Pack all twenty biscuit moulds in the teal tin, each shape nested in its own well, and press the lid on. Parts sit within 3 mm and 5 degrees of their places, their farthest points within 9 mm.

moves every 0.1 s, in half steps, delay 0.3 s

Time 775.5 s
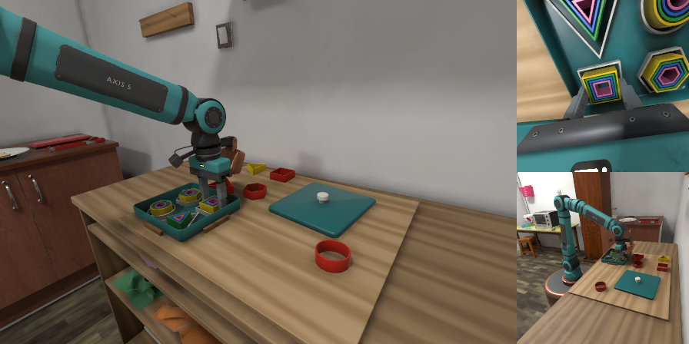C521 R468579402500600500422500563062

R499480498
R503466503500504500500
R504454512500508500500
R512454531500518500500
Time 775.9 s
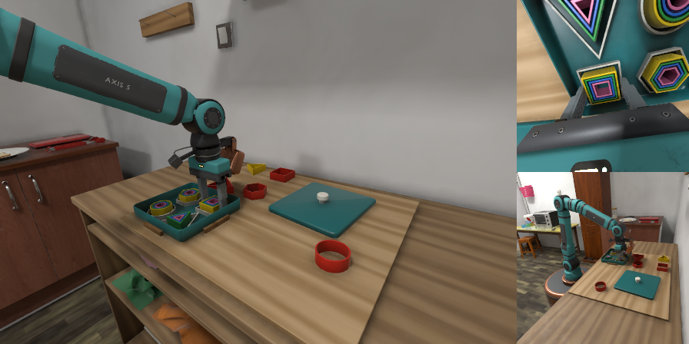C521 R468579402501600501422500563060

R519464554500530500500
R530478580500540500516
R537488603499546501500
R543494616500550500500
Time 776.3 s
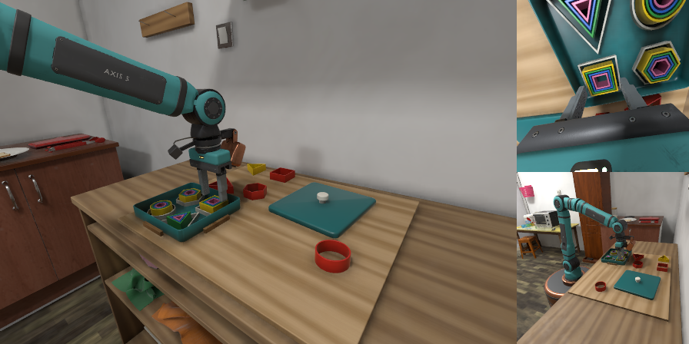C521 R469573403501600501425500566060

R546498625500552500500
R547498628500552500500
R547498630500550500500
R548498628500550500500
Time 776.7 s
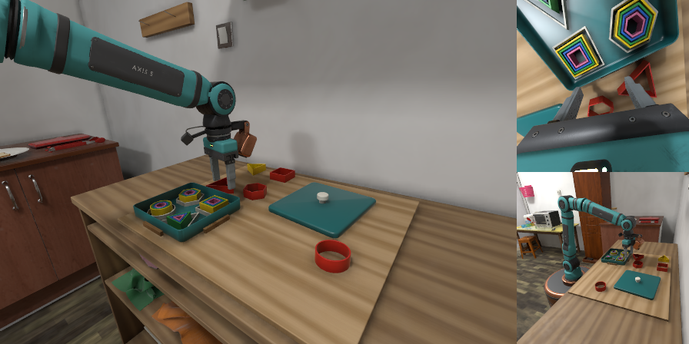C521 R474570419500600500443500582076

R548498627500550500500
R547498627503550499500
R547500627502550499500
R543502621502550498500
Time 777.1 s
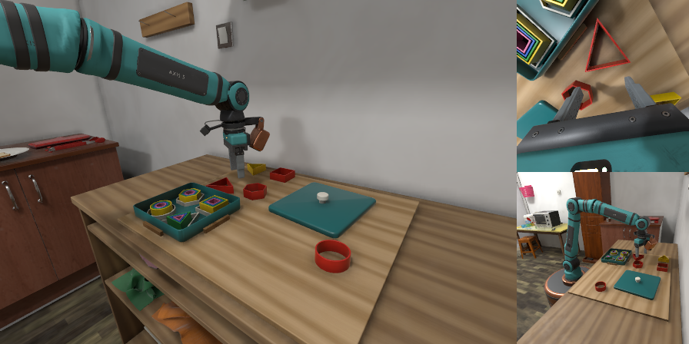C521 R482570440500600499469501595076

R540502606500550500500
R532504583500542500500
R523504559502532500500
R512502535502520500500
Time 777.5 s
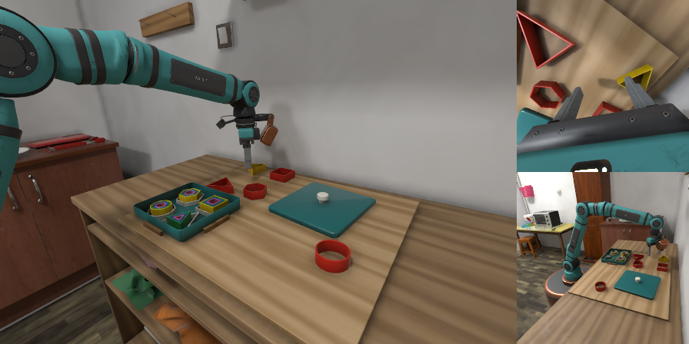C521 R490570461500600499498501600076

R506502515
hold
R500500500
hold
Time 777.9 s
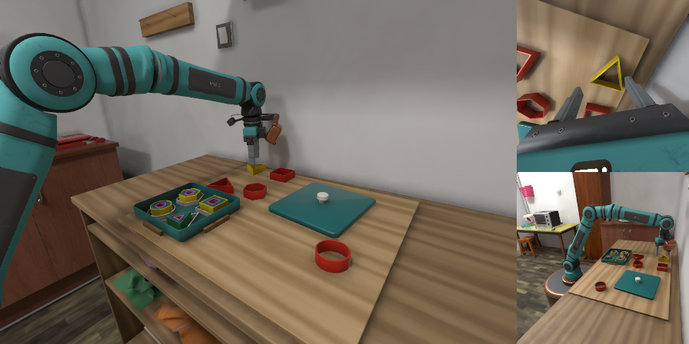C521 R495572473500600499519501598076

hold
R500508498
R499520496
R499532496
R499536496
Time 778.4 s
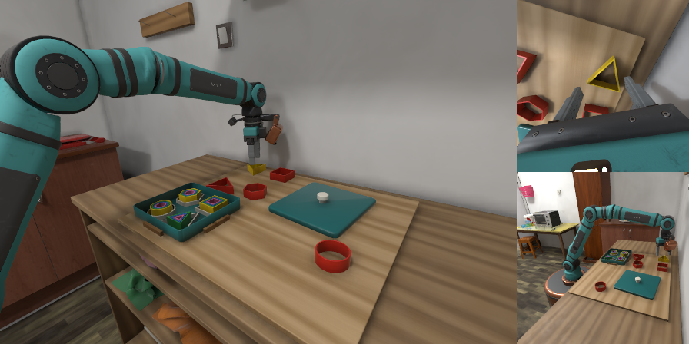C521 R495572474500600500520500598076

R500530498
R500524498
hold
R500506498
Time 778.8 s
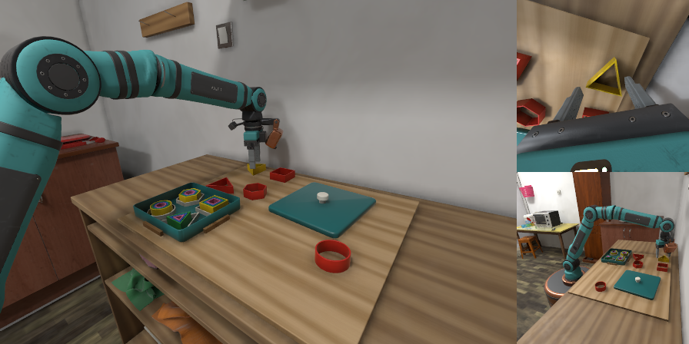C521 R495576474500600500520500598076

hold
R500498498500500500483
hold
hold
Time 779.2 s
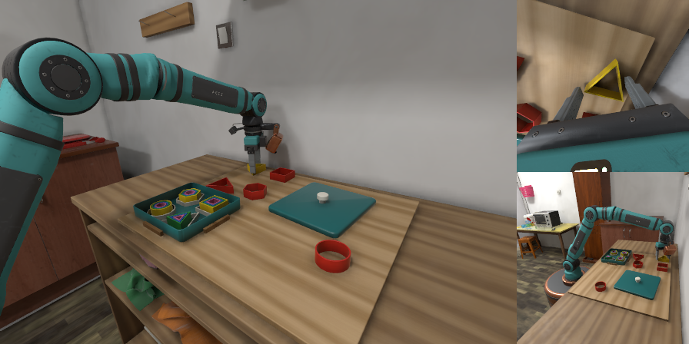C521 R495580474500600500520500598076

hold
hold
R500496498502500500495
hold
hold
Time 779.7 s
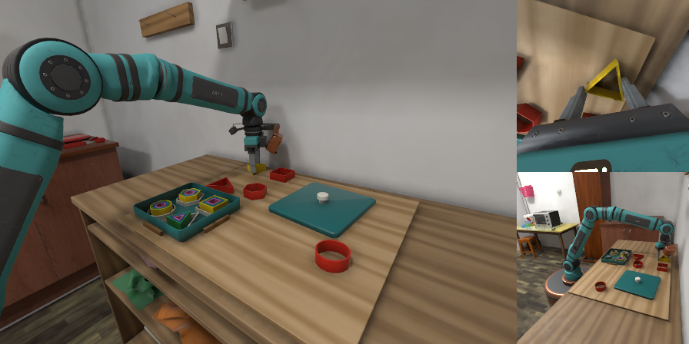C521 R495580474500600500520500598063

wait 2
R496484489500498500500
R489470478500496500500
R478448453500490500500
R466436431500486500500
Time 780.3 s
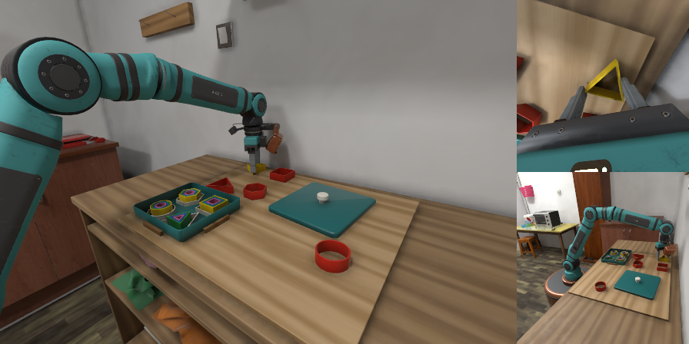C521 R495580474500600500520500598062

R456434404500482500500
R447442387500480500500
R443462375498478500500
R440480369498478500500
